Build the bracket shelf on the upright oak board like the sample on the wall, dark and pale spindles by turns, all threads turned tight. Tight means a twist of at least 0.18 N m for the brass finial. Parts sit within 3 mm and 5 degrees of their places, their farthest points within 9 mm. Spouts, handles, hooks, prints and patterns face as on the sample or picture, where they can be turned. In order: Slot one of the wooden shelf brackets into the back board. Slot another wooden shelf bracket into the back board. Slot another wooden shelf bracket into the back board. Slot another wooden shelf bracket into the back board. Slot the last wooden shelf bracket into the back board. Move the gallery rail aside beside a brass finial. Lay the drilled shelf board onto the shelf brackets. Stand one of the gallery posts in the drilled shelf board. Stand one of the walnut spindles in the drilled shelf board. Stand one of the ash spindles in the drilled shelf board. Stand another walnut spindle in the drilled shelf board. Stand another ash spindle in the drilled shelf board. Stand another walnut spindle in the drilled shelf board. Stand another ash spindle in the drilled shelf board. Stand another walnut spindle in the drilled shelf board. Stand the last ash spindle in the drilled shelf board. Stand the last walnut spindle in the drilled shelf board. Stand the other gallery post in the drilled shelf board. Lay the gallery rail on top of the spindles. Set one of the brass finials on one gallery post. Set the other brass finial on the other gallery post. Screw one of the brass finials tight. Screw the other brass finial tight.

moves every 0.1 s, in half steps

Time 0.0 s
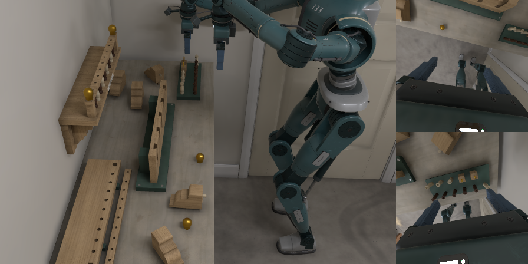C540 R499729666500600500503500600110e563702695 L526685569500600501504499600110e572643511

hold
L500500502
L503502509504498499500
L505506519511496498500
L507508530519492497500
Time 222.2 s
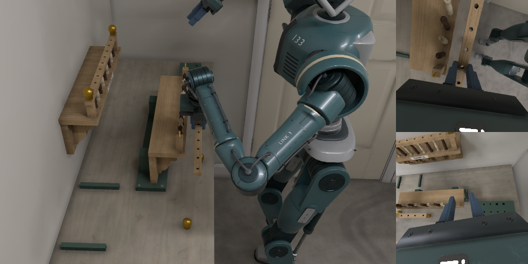C540 R501677618433573490486500599032e590655675 L508713519501597526600500497021e536691442

L482458598e434464578
L481464602502502500500e442466584
L479472604e450460585
L479480602e461468587
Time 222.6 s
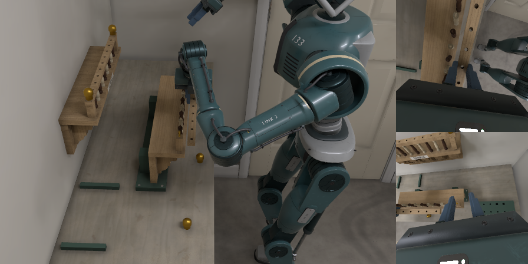C540 R501677618433573490486500599032e590655675 L504706541502597526600499496021e523682460

L481490588
L484500570
L489512545
L494522521
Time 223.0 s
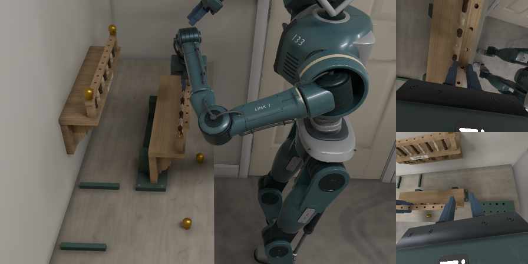C540 R501677618433573490486500599032e590655675 L501705557501597526600499496021e519679474

L499520506
L500512500
hold
hold
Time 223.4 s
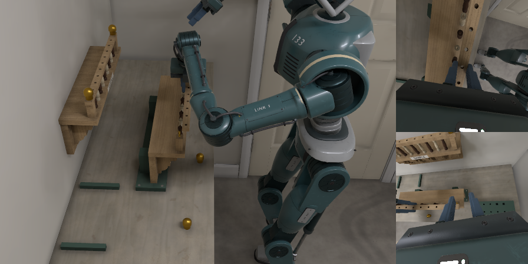C540 R501677618433573490486500599032e590655675 L501708558501596526600500496021e520681475

L498500500
hold
L498500500
L490502500
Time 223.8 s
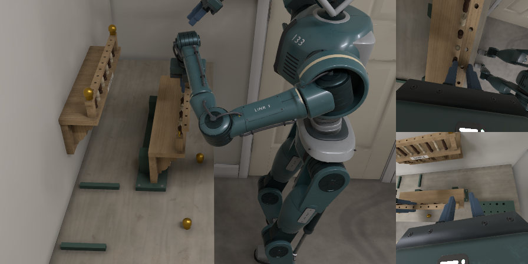C540 R501677618433573490486500599032e590655675 L500709557501596526600500496021e520681475

L480506501
L478510500
L482512501
L490516500
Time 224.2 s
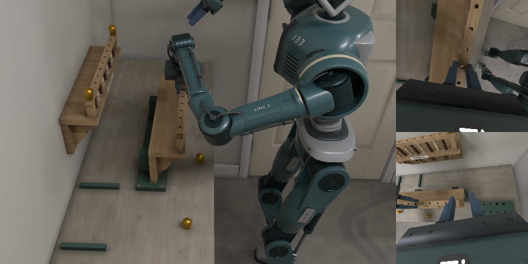C540 R501677618433573490486500599032e590655675 L496711558501596527600500496021e520681476

L496520501
L500522500
L500522500
L500520500
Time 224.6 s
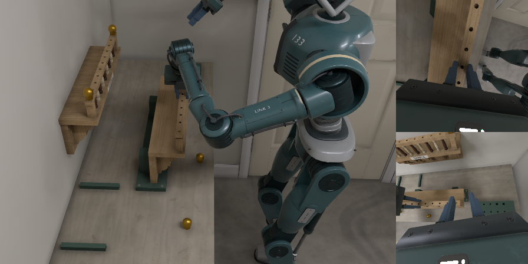C540 R501677618433573490486500599032e590655675 L496716558501596527600500496021e520683475

L500518500
L500512500
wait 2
L500504500
L500502500500500500513
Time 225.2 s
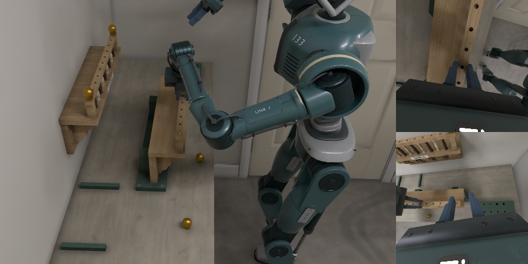C540 R501677618433573490486500599032e590655675 L496717558501596527600500496021e521684475

hold
hold
hold
hold
hold
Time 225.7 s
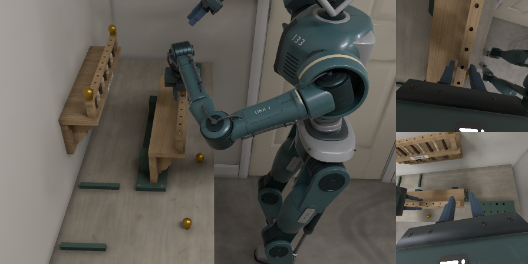C540 R501677618433573490486500599032e590655675 L496717558501596527600500496034e521684475

R503516482500500498512 L498478498500498500500
R506534463499502494500 L499460492500496500500
R507554442500502488500 L499460471500484502500
R510566429501504484500 L498472451497472504500
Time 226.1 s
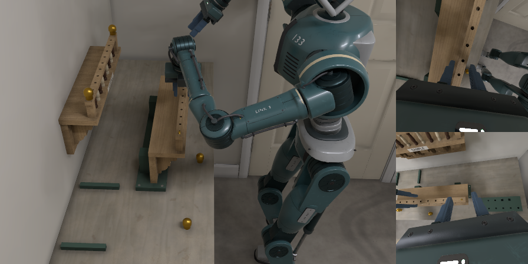C540 R502686609437577491487501599044e583657674 L495710554498596526600501505034e520682473

R511574419501504484500e409520475 L496482440497466504500
R512576417501504484500 L496486439497464504500
R511574419501504484500 L496486439499464504500
R513574419499504484500 L496486439499464504500
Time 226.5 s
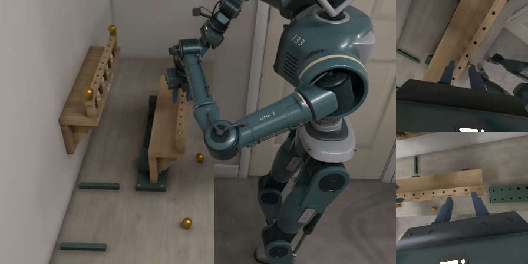C540 R505702591447584494491502600044e562663666 L495707540488597523595504531034e522682462

R513574419499504484500 L496486439501464504500
R511576419501504482500 L496486439501464504500
R512576417501504482500 L498486437501464504500e519490448
R513574419501504484500 L496486437503464505500
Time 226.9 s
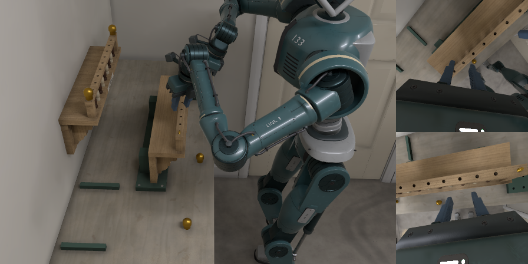C540 R508718573458591496494502600044e545673652 L494704527479596520583507556034e526681451

R513572419501504484500e446540424 L496486439505464507500
R513572419501504484500 L496486439505466507500
R511574419501506484500 L496486439505466505500
R513574419501506484500 L496486439507464505500
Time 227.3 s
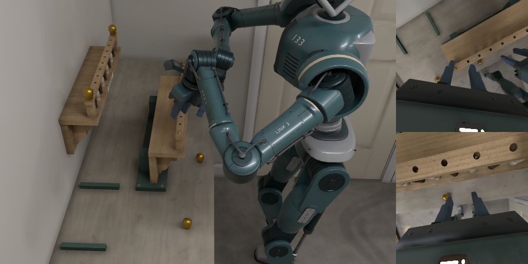C540 R511734555469595498499502600044e535682634 L493701513470594517565507576034e532680441

R513574419501504484500 L496486439507464507500
R513572421500504486500 L498484439507466507500
R510568429500504488500e492534426 L498486439509466508500
R508562440500502488500e496526437 L496486439511466508500
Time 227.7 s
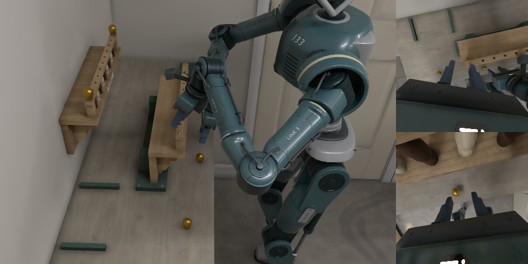C540 R513749539480598500502501600044e531692616 L492698500460591514542505591034e540679431

R503552460499502492500 L496484439511468508500
R499542480 L497486443509470508500
R499522494500500500500 L497490457507476505500
L499494471506484503500
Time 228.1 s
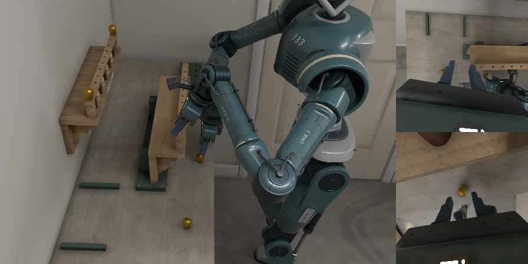C540 R514757535482598500503500600044e532696610 L492695489453588511523500597034e549677423

L500496486504492503500
hold
hold
R498500500
R498502500
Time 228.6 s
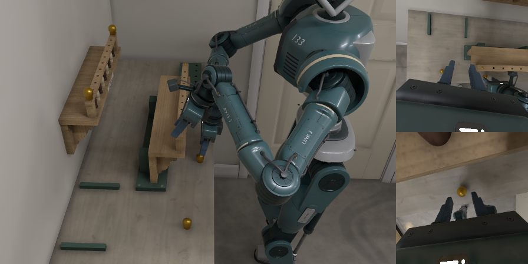C540 R513756535482598500503500600044e532696610 L492695488452587511521499598034e551677421

R496516499500496500500
R496534499500492500500
R494546501500492500500
R492548501500494500500
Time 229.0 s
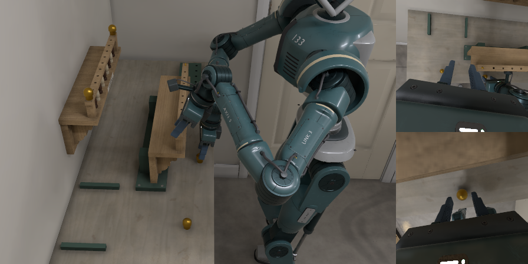C540 R512763535482598500498500600044e533698609 L492695488452587511521499598034e550677421

R492544501
R494534499
R496518499
R498506500
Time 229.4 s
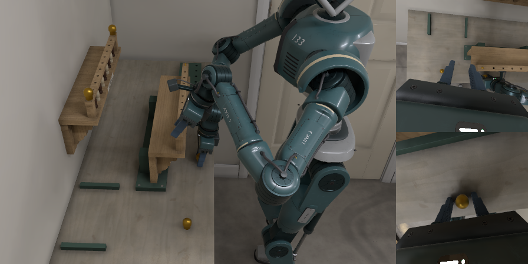C540 R511770535483598499497500600044e535700608 L492695488452587511521499598034e550677421

hold
R500500500500500500460
R500500500500500500460
R500500500500500500460
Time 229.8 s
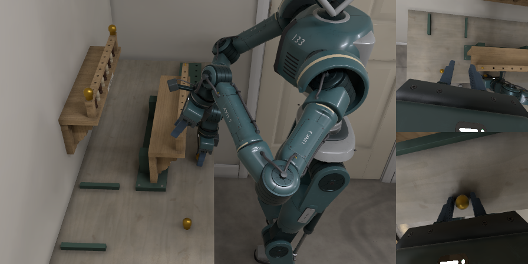C540 R511770535482598499497500600033e535700608 L492695488452587511521499598034e550677421

R500500500500500500466
hold
hold
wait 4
R504478503
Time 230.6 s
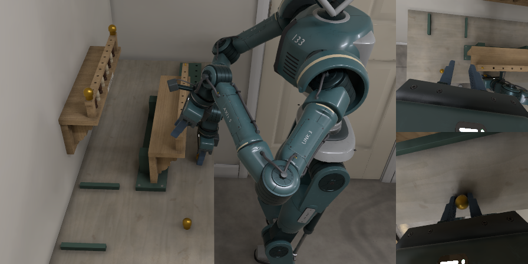C540 R511770535483598499497500600027e535700608 L492695488452587511521499598034e550677421

R505458505e488480514
R505444521e487472530
R508440540e492470547
R508434560
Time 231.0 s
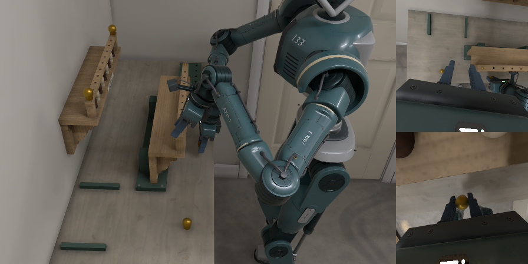C540 R513758541482598499497500600027e533695614 L492695488452587511521499598034e550677421

R508430574500502500500
R507428580
R507428580500502498500
R505428582
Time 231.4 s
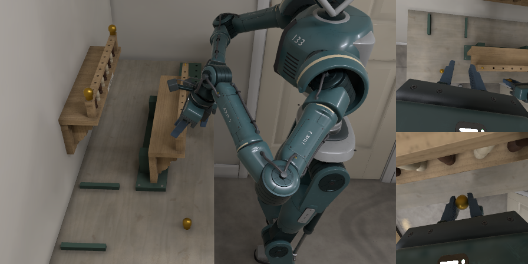C540 R514742558483598499498501600027e535688632 L492695488452587511521499598034e550677421

R501428581502502500500e524450575
R499428581e529448572
R497428581500502500500e537452569
R493430582e542452564
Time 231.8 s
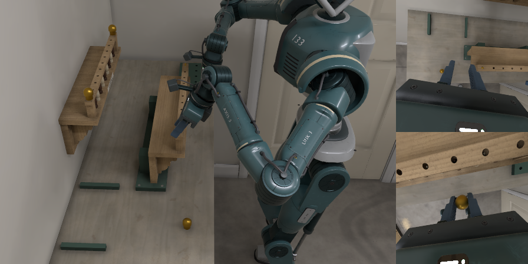C540 R514727576482598499499501600027e542677647 L492695488452587511521499598034e550677421

R489430581500502500500e545452558
R483430580e546452552
R475430579502502500500
R465432575
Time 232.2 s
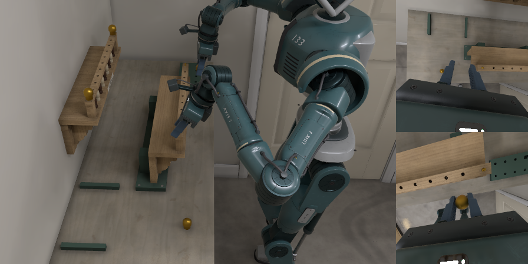C540 R509711593482598500501500600027e552667659 L492695488452587511521499598034e550677421

R456438570500502500500
R448450560
R446464546500502500500
R461490526
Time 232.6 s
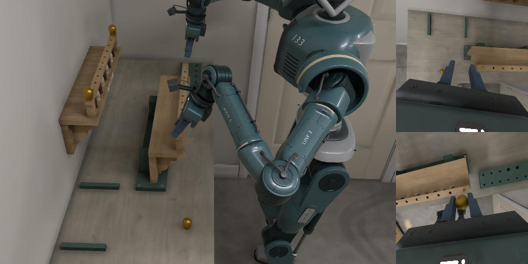C540 R498702605482598500502501600027e556662662 L492695488452587511521499598034e550677421

R480514511
R493520503
R498512500
hold
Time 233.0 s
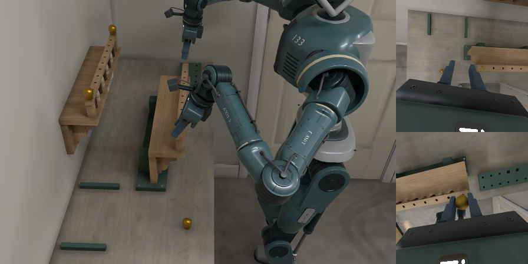C540 R497705606482598500502501600027e555663662 L492695488452587511521499598034e550677421

hold
R500500500
hold
R500502500
R502510500
R502520500500502498500
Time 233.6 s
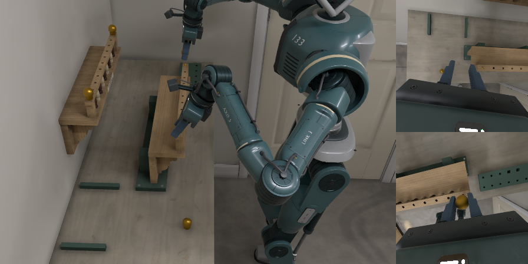C540 R497706606482598500502501600027e555664662 L492695488452587511521499598034e550677421

R500526500
R500524498
R500520498
R500514500
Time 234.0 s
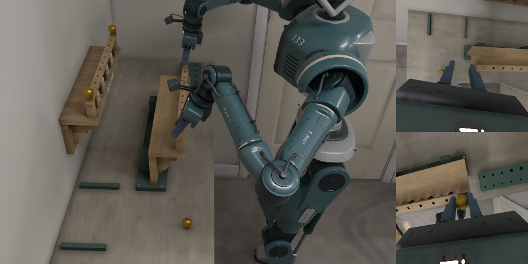C540 R497712605483599500503500600027e556666662 L492695488452587511521499598034e550677421

R500512502
R500512500
hold
hold
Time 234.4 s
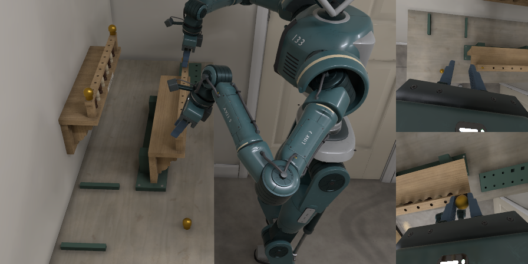C540 R497714606483598500503500600027e556667662 L492695488452587511521499598034e550677421

hold
R500502500500500500510
R500502500500500500509
R500502500
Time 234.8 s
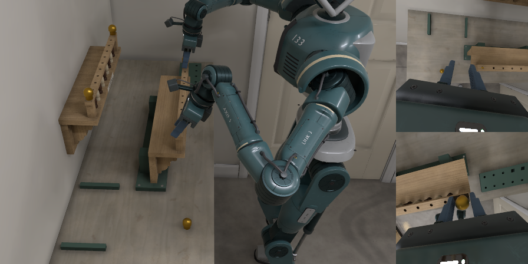C540 R497714605483598500503500600036e556667662 L492695488452587511521499598034e550677421

hold
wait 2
L501520492499500494510
L505546481500498488500
L509572469499494482500
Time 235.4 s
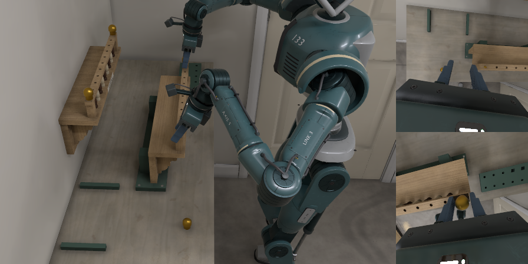C540 R497714606483598500503500600036e556667662 L492699486456589510520499598044e552678420

L512590462498492477500
L515598458498492475500
L515600456498492475500
L515600456496490475500
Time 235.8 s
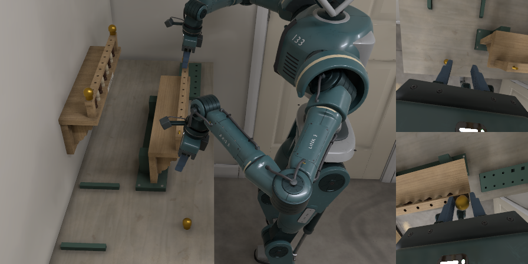C540 R497714605483598500503500600036e556667662 L495720477472596507514497599044e559681418

L515600458496490475500
L515600458496492475500
L515596458496492475500
L512588463495492479500
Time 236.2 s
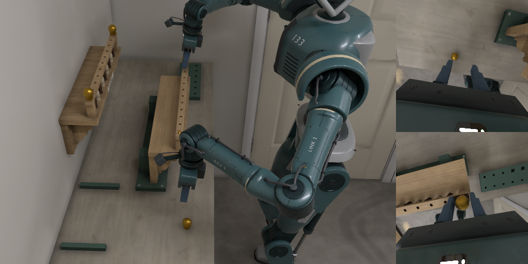C540 R497714605483598500503500600036e556667662 L498741468491600503507498600044e561685418

L509578471495494483500
L507560483498496489500
L503542492499498496500
L503522496
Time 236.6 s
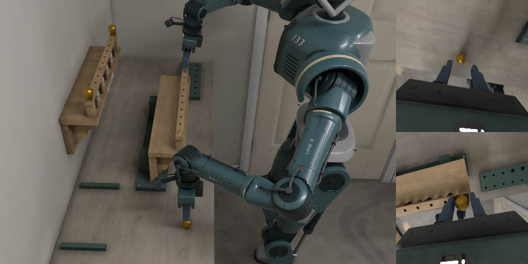C540 R497714605483598500503500600036e556667662 L500755464500600501503499600044e561690421

L500508498
L500500500500500500500
hold
L498502500
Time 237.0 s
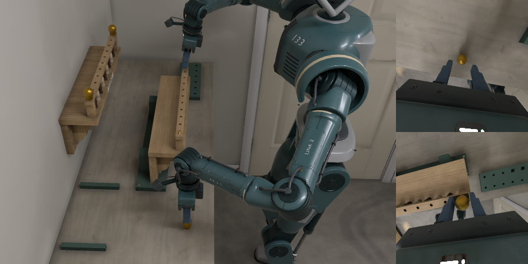C540 R497714605483598500503500600036e556667662 L500756464500600501503499600044e561690421

L498516500
L500534500500502500500
L502546500e497510508
L500550500
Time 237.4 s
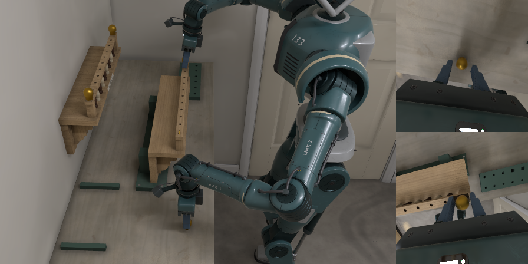C540 R497714605483598500503500600036e556667662 L500764464500600500504500600044e561692422

L498542500
L502534500
L500518500
hold
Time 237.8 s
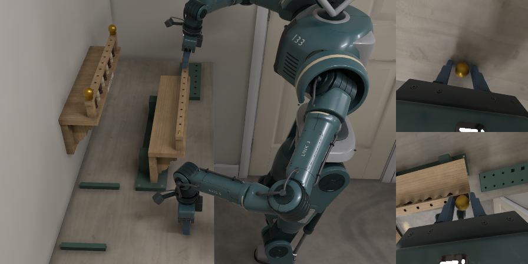C540 R497714605483598500503500600036e556667662 L500770464500600501504499600044e560694424

hold
L500500500500500500460
L500500500500500500460
L500500500500500500462
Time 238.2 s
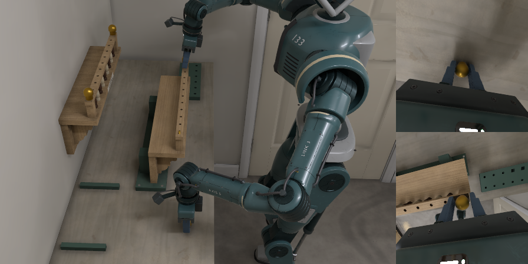C540 R497714605483598500503500600036e556667662 L500770464500600501504499600028e560694424

hold
hold
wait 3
L500480500
L500458502
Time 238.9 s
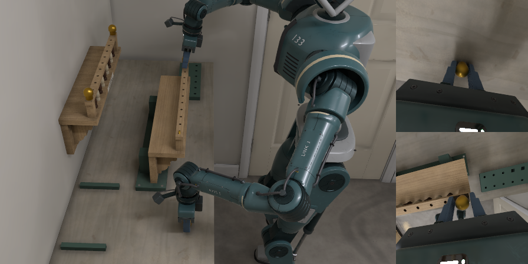C540 R497714605483598500503500600036e556667662 L500768464500600501504499600027e560694423

L499438508502500500500
L497426518504500499500
L495414528504498499500
L494406536504498499500
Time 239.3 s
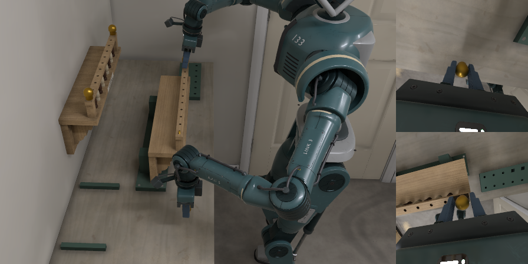C540 R497714605483598500503500600036e556667662 L499755466500600502504498600027e559690421

L495404540504498499500
L495404542506498499500
L495406544
L494406548504498499500
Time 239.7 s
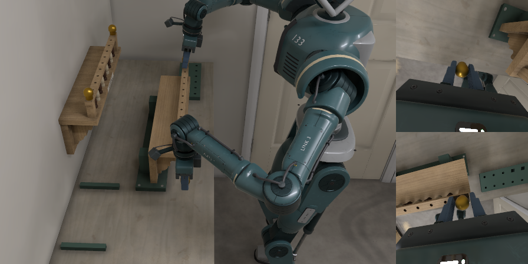C540 R497714605483598500503500600036e556667662 L498732476500600506502494600027e554686423

L494408552
L491412553e447470526
L490416559e441448527
L492420563e441434529
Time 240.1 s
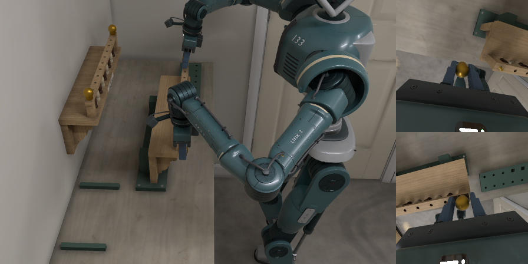C540 R497714605483598500503500600036e556667662 L497713488501600507502493600027e542680429

L490428573498502500500e439430537
L489442577496502499500e437430552
L488466575492502501500e447440552
L490490563491502503500e457450552
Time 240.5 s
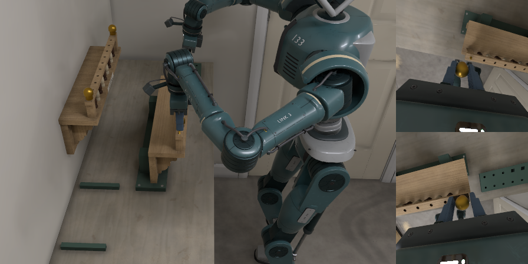C540 R497714605483598500503500600036e556667662 L495701502501600504503496600027e530665439

L494510537e476476533
L498522514498500502500
L500520502
L500512500
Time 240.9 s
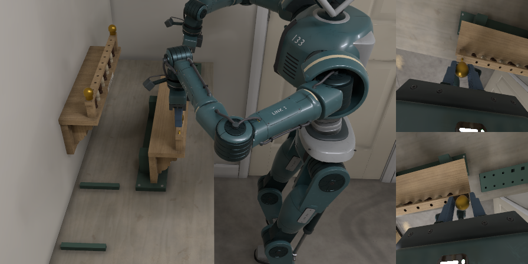C540 R497714605483598500503500600036e556667662 L494704509500600500503500600027e527663443

L500504500
hold
hold
L500510500
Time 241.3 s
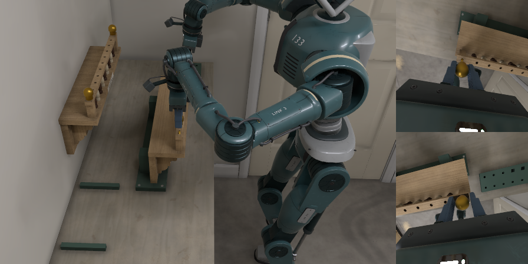C540 R497714605483598500503500600036e556667662 L494705509500600500504500600027e527664443

L500522500
L500526500
L502524500500502498500
L502520500
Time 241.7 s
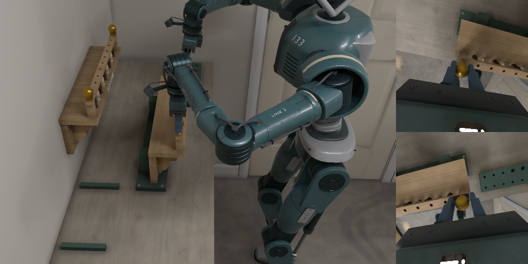C540 R497714605483598500503500600036e556667662 L494710509501600500504500600027e527666442

L500516500
L500514500
L500510500
L500506500
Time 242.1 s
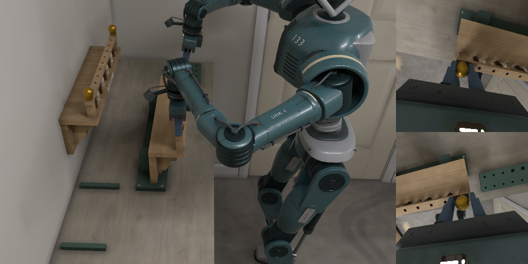C540 R497714605483598500503500600036e556667662 L494713509501600500504500600027e527667442

hold
hold
L500504500500544500500
L500504500500586500500
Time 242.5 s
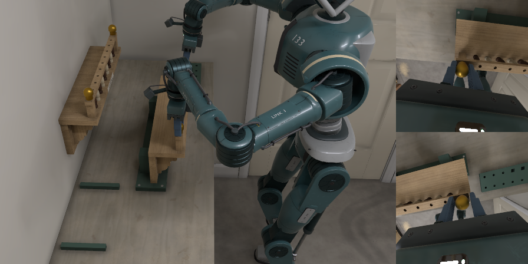C540 R497714605483598500503500600036e556667662 L494713509500600500525500597027e527667442

L500504500500604500500
L500504500500606498500e501490496
L500504500500606498500
L500504500500606500500
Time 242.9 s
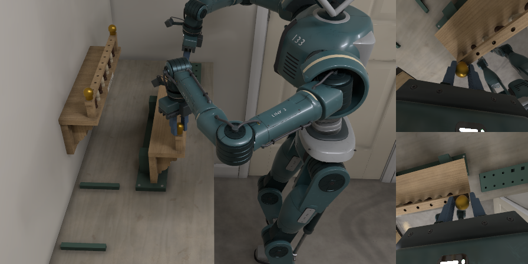C540 R497714606483598500503500600036e556667662 L494713509500600500586499552027e527666442

L500504500500608500500
L500502500500608498500
L500502500500606498500
L500502500500606500500
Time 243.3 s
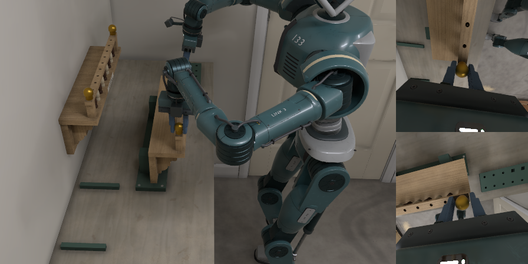C540 R497714605483598500503500600036e556667662 L494713509501600500599499485027e527666442

L500502500500606500500e500494498
L500502500500606500500
L500502500500606500500
L500502500500606500500
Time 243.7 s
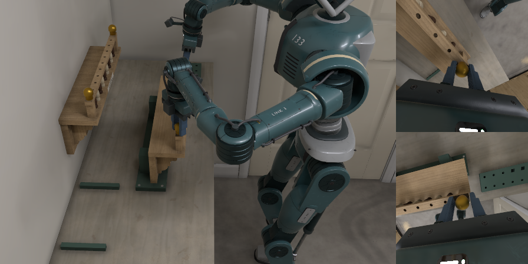C540 R497714605483598500503500600036e556667662 L494713509501600500560500420027e527665442

L500502500500606500500e500492498
L500502500500606500500
L500502500500604500500
L500502500500604500500
